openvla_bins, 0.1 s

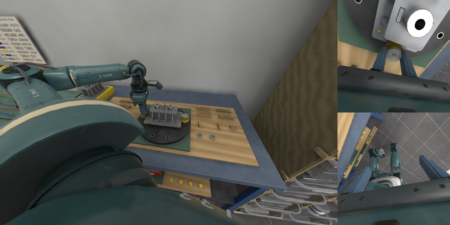R 325 105 33, 0 77 64, 65 49 -58, 110. L -124 -5 567, 0 77 64, -3 64 -77, 30. Base. Head 49 40. Camera 445, 0 -77 -64

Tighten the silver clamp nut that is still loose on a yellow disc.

128 128 128 128 128 128 255 128 128 128 128 162 155 49 128 128 128 128 128
